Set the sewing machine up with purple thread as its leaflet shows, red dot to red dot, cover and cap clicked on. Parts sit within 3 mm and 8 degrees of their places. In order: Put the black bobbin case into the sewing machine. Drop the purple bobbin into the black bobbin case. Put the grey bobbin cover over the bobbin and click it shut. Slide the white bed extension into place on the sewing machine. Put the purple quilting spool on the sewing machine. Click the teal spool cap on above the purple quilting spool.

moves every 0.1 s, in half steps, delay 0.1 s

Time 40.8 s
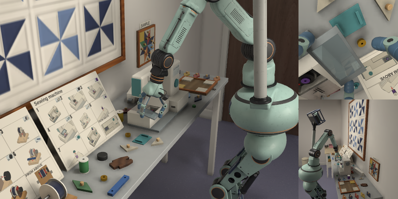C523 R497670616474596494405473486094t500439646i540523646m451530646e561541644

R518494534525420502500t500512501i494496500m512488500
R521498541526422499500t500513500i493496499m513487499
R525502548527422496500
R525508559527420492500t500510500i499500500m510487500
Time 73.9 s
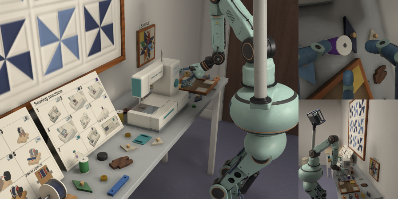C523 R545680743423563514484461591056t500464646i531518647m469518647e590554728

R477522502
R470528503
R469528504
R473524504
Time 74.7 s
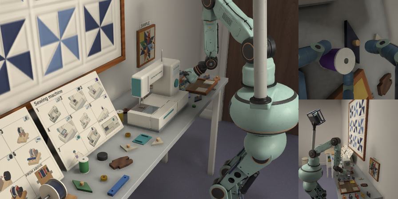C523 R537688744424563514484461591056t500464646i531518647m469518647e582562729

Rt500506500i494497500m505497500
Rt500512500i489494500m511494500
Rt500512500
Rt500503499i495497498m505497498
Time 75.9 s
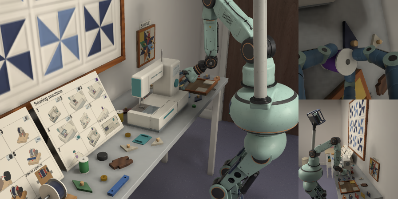C523 R537686744424563514484461591029t500474646i513508642m478516646e582560728

R500476500
R500480500
R500486500t500508497m507488496
hold
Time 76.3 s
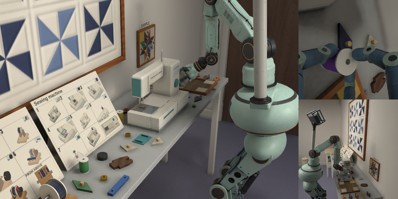C523 R537681744424563514484461591029t500474646i512508642m478516646e583556725

hold
hold
R497490499
R496476497500498500500
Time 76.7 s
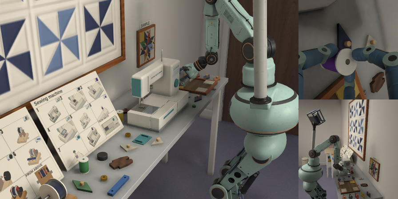C523 R536681744424563514484461591029t500474646i512508642m478515646e584555725

R496454495m506487496
R497434493498498501500
R497414488498496501500
R497404484
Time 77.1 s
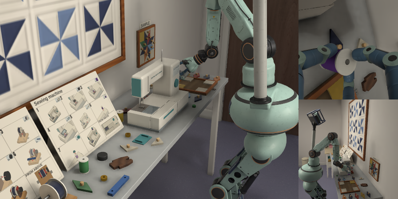C523 R536669743424563512483461591030t500473646i512508642m477514646e586546719

R497400484499496503500
R498400481499496503500
R497398479499496503500
R496400473499494503500
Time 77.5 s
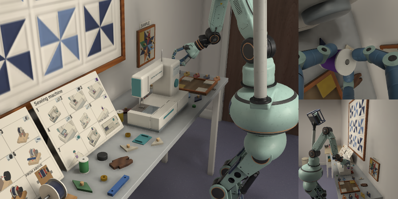C523 R535647739423562511481461590030t500473646i512508642m477514646e595530702

R493404466498492501500
R489410459496492502500
R486416447497490499500
R485422439496486497500
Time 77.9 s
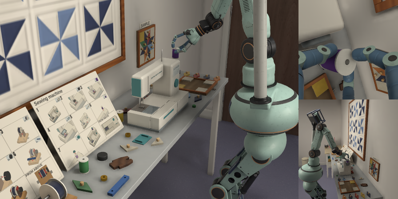C523 R533626730422562506477462590030t500473646i512508642m477514646e605519682

R482426433496484497500
R482432433497484499500
R486442438497486499500
R490452445497488499500
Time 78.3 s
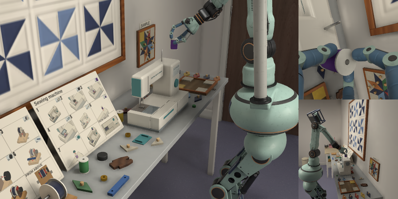C523 R530610716423563497467464587030t500473646i512508642m477514646e615515664

R493466461497490499500
R496482478
R498492492
R499498498500498500500
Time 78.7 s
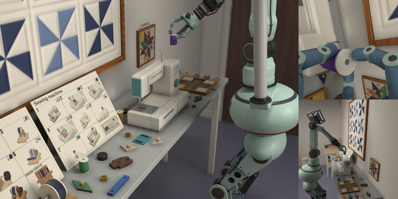C523 R529604708423564492462465586030t500473646i512508642m477514646e621515657

hold
R500500500
hold
R493500499
R482502500
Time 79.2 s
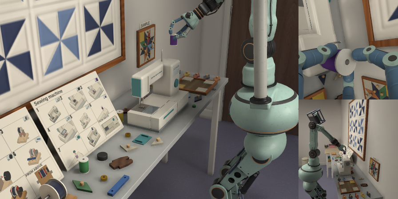C523 R529604708424564491461465585030t500473646i512508642m477514646e621515657

R468506497503500501500
R457510498505502502500
R454510497
R458510495503500501500
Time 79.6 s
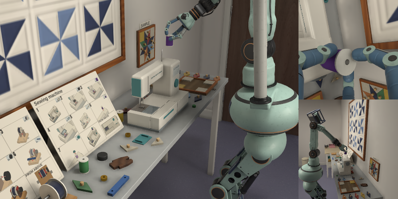C523 R522605708423564493462463585030t500473646i512508642m477514646e619515660

R468510497
R479510499
R488506499
R493504499
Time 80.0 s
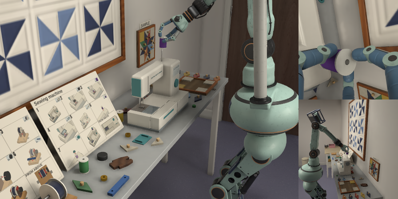C523 R515608707423564494462462584030t500473646i512508642m477514646e615515664

hold
hold
hold
R500502500
R500504500
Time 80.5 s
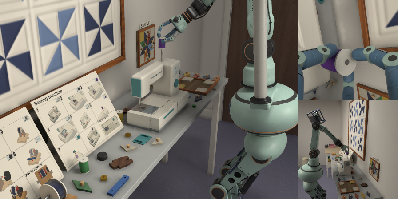C523 R514608707423563494462462584030t500473646i512508642m477514646e614515665

R500506500
R500508500
R500510500502502499500
R500510500
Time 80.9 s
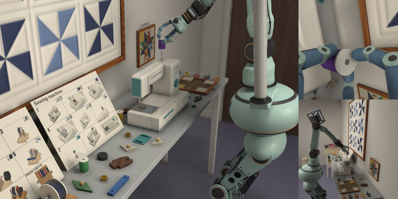C523 R514609707423563494462462584030t500473646i512508642m477514646e613516666

R502508499
R500506500
R500504500
hold
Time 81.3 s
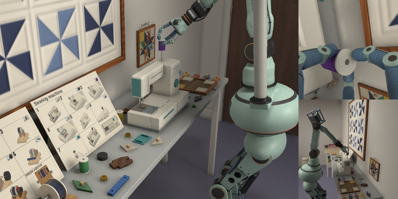C523 R514611707423564495463462584030t500473646i512508642m477514646e613516666

hold
hold
R500506500
R501514502
R501528502501498502500
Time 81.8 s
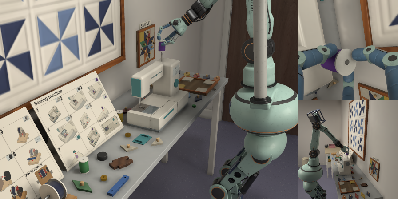C523 R514612707423564495463462584030t500473646i512508642m477514646e612516667

R500538500
R500542500498500501500
R500542500
R501536502500500500500
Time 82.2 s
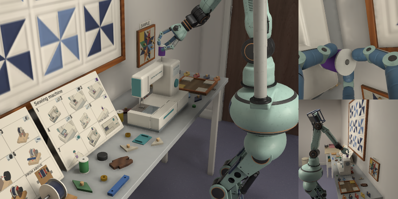C523 R514619707423563494462462584030t500473646i512508642m477514646e607517671

R501528502
R500516500
R500510500t500506498m506493497
Rt500502499m502497499
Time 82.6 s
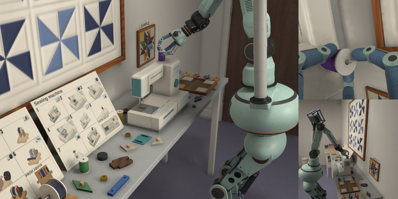C523 R514626707423563494462462584030t500473646i512508642m477514646e603518674

Rt500499500i501501500m499500500
Rt500497500i503502500m497501500
Rt500495500i505503500m495502500
Rt500493500i512506503m494502500
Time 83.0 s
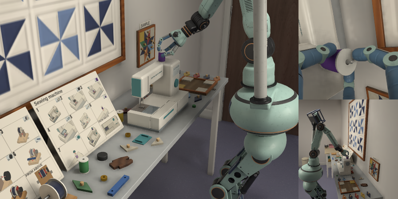C523 R514626707423563494462462584033t500471646i513508642m476515647e603519675

Ri512507504m496501500
Rt500499500i510506503
Ri506503502
Ri504502501
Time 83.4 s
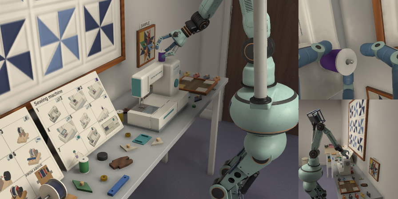C523 R514626707423563494462462584050t500465646i525515646m471517647e603519675

hold
hold
R504496500t500498500i503501500m498501500
R511490499
R520478500i502501500
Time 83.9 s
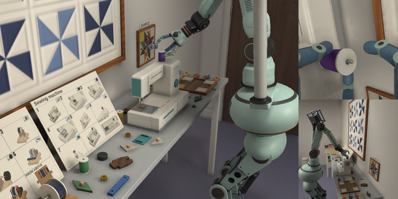C523 R514626707423563494462462584052t500466646i529517646m470517647e603518674

R527468501
R529456502
R529446502
R522444501
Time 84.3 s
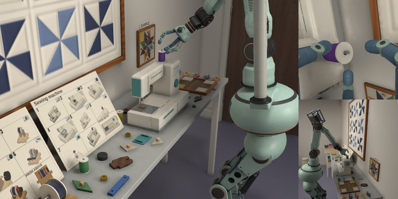C523 R520619707423563494462462584056t500464646i531518646m469518647e610516669

R513450500
R507464501
R503476501
hold
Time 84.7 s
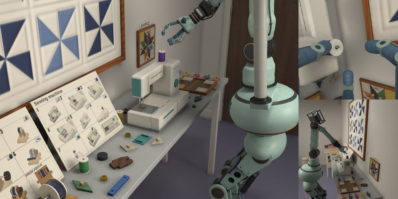C523 R523608708423563494462462584056t500464646i531518646m469518647e618515661

hold
hold
B501502500
B505508500
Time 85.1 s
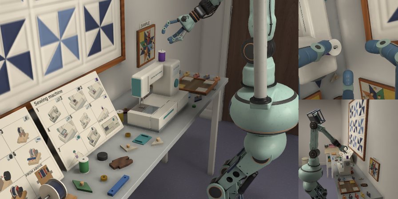C523 R523607708423563494462462584056t500464646i531518646m469518647e619515660

B510517500
R494500496 B514524500
B516528500
B516529500
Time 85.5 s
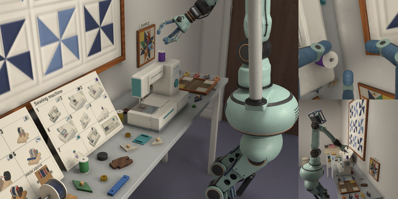C523 R515607703423563494462462584056t500464646i531518646m469518647e612515656

B515525500
B511519500
B506511500
hold
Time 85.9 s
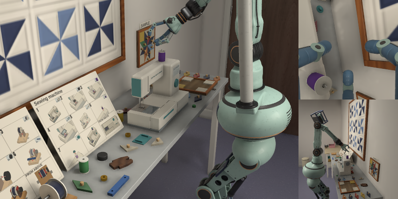C523 R505607696423563494462462584056t500464646i531518646m469518647e602515649

hold
hold
hold
hold
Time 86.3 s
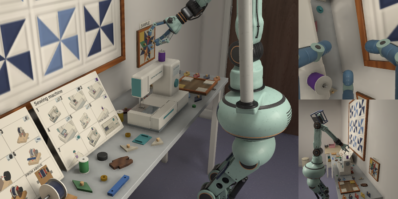C523 R506607696423563494462462584056t500464646i531518646m469518647e601515649

hold
hold
R492506502500496500500t500504500i496498500m504498500
R479514503499492498500t500511500i490494500m511494500
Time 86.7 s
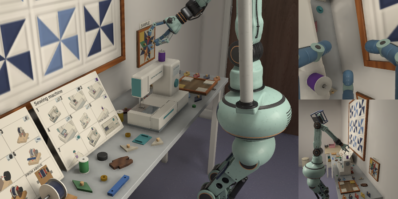C523 R506607696423563494462462584056t500464646i531518646m469518647e601515649

R462526504498488496500t500511500i490494500
R446538503499482494500t500502500i499499499m502499499
R431552504499474494500t500508497i488493495m512493495
R421564502499470494500t500504500i496498500m503498500
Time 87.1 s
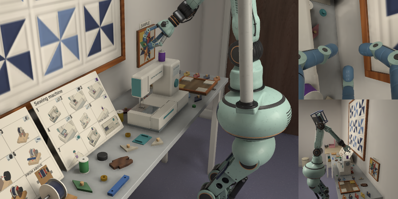C523 R496614696426566484451464579037t500473646i523513646m477513646e592516657

R421570497498470496500t500510497i487493495m513493495
R425570495499472498500t500519491i477487486m524486485
R428572492499472498500t500502500i497498499m504498499
R428574487500470500500t500506498i493496497m507496497
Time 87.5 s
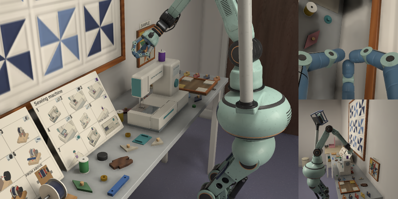C523 R479629695434568468433466566000t500490640i506503638m495502638e572525674

R431578484500472500500t500489506i512508508m487509508
R435578480501472502500i511507506
R440580475501472502500
R446582474501474502500
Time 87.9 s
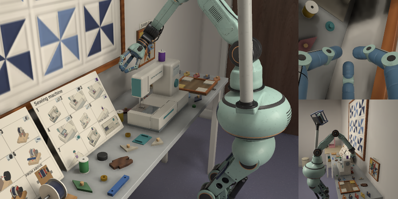C523 R464646691443568454420467550022t500480646i516509646m484509646e553540684

R449586471502474504500
R452588469504476503500
R459590469504476503500
R465590468502476504500
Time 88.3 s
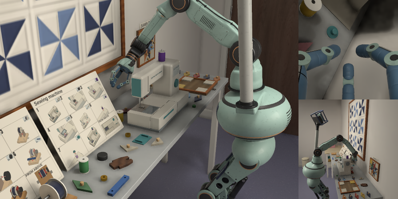C523 R454666684453569445412465532027t500478647i519511646m481511647e538559688

R475582470502480504500
R481568474501486502500
R489548481501490502500
R495530489501494502500
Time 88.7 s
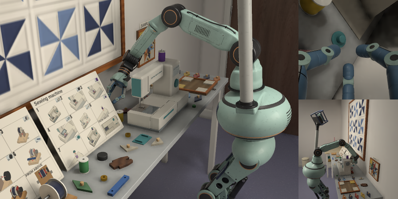C523 R449682677460568439409464519027t500478647i519511646m481511647e529576689

R497512495
R499504498
R500500500500500500500
hold
hold
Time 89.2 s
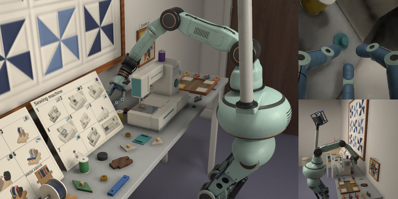C523 R448685676461568438409463517027t500478647i519511646m481511647e527580689

R496504495
R490514487
R481526474
R477536465
R477540465
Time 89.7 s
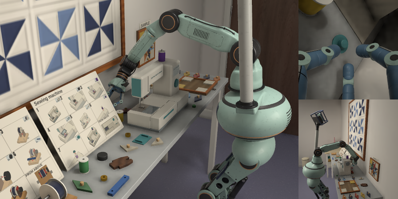C523 R446688673461568438409463517027t500478647i519511646m481511647e526583687

R481534469500500500500
R486522480
R493512490
R498504496
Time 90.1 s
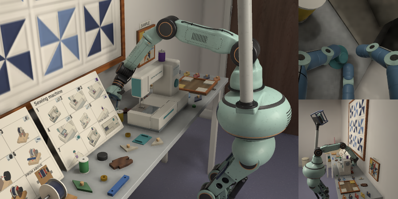C523 R442695667462568438408464517027t500478647i519511646m481511647e522590684

hold
Rt500499500
Rt500505500i496498500m505497500
hold
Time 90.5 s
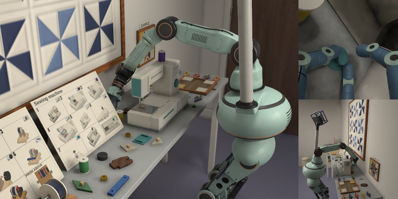C523 R441696666461568438408463517027t500479646i519511646m481511647e522590684

Ri496498500m505497500
Rt500501500i496498500m501499499
Rt500499500i496498500
Rt500504498i497498498m505496497
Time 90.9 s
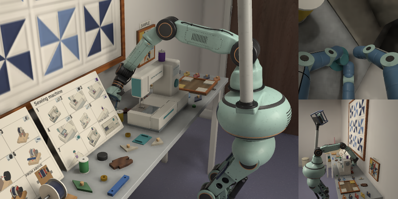C523 R441696666461568438408463517019t500482647i514508647m485509647e522590684

Rt500508497i494496496m510494496
Rt500510496i492495495m512492494
hold
R500498500m508490495
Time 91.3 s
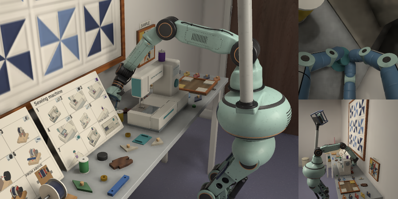C523 R441696666461568438408463517010t500485646i507504642m489510646e522590684

R500494500m507489495
R500486500m506489495
R500478500
R500476500
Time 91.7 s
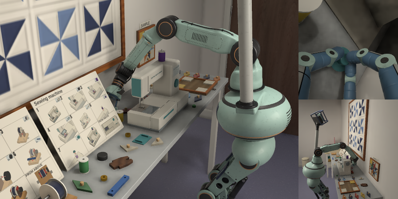C523 R441694666461568438409463517008t500484646i505503641m489510646e522589684

R500476500m506488495
R500482500
R500486500
hold
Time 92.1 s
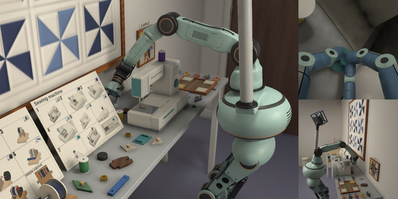C523 R442689666461568438409463517008t500484646i504502641m489510646e523585683

hold
Rm505488495
hold
R500498500
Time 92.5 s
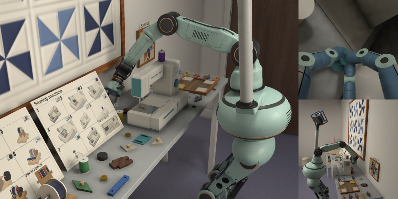C523 R442689666461568438408463517008t500484646i504502641m488509646e523584683

R503490505
R509480514499502498500
R519460526496506497500
R527442538495510498500
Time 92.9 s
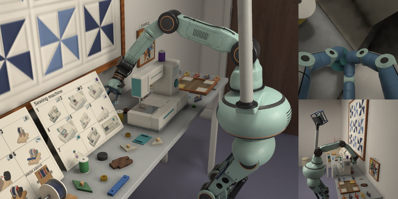C523 R443685668461568438408464518008t500484646i504502641m488509646e524582684

R537428547495512498500
R543420550492512497500
R551416551492514497500
R552416551495514498500
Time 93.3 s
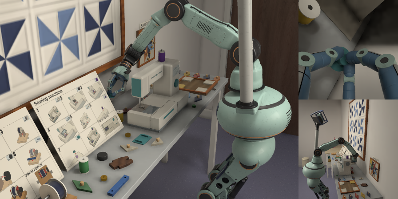C523 R451669679456566439410467529008t500484646i504502641m488509646e532569688

R555418547496514497500t501509496m505488496
R557420546496516497500
R560418547499518498500
R561420545500518500500t501509496m508489494
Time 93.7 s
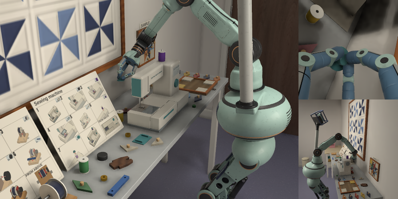C523 R464651690449565443414468541009t500484646i504502641m486508647e545552690

R563420541501520502500
R565420540503520501500
R568422537503520501500
R571424533503520501500
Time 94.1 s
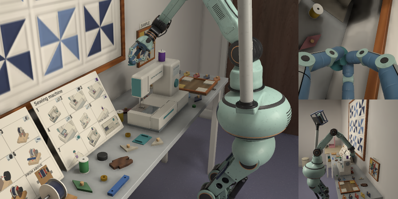C523 R478633699440565453422467553009t500484646i504502641m486508647e560536686

R574424530503522501500
R580428524504524503500
R585438517504526500500
R593450514504526498500
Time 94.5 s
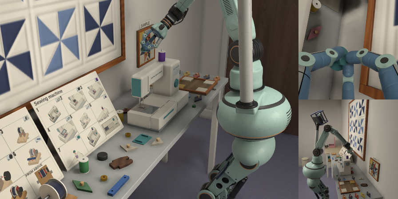C523 R494617705431564466434464566009t500484646i504502641m486508647e578524675

R597466510503530496500
R602480505502532495500
R592494499500530496500
R578502497500528496500
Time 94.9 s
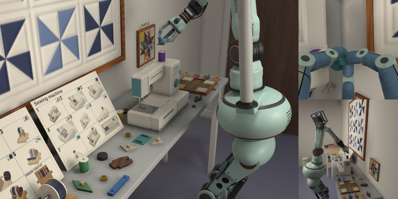C523 R516611708427566484450463578009t500484646i504502641m486508647e593516659

R555506499499520494500
R532506498500512496500
R513504500
R504502500
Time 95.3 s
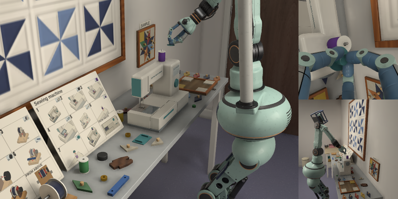C523 R526612707427568494460464585009t500484646i504502641m486508647e599515649

R500502500499500498500
R500500500
hold
R498500501
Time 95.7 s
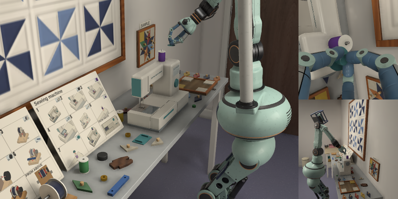C523 R527612707427568493460465585009t500484646i504502641m486508647e599515649

R494502501502500499500
R487502501504500498500
R474504501504500500500
R462506500507500501500
